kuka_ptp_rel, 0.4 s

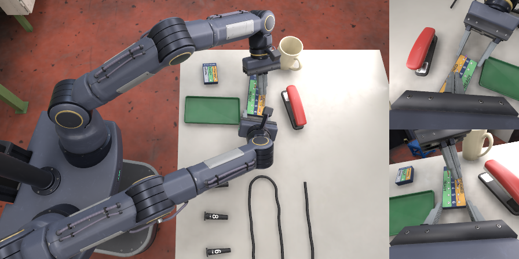R joints -34 92 -12 21 46 56 102, 596 325 18, 0 77 -63, 100 0 0, 60. L joints 16 56 -40 49 54 84 64, 607 407 43, 25 -57 -78, -91 -41 0, 0. Torso joints 477. Camera 457 -78 885, -6 35 -94, 99 16 0

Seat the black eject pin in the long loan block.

R: PTP_REL {A1 -0.01, A2 -0.02, A3 0.01, A4 0.05, A5 0.01, A6 -0.02, A7 -0.02}
R: GRIP(49.8)
L: PTP_REL {A1 -0.32, A2 -0.74, A3 -0.09, A4 0.08, A5 -0.30, A6 0.47, A7 0.46}
L: GRIP(0.0)
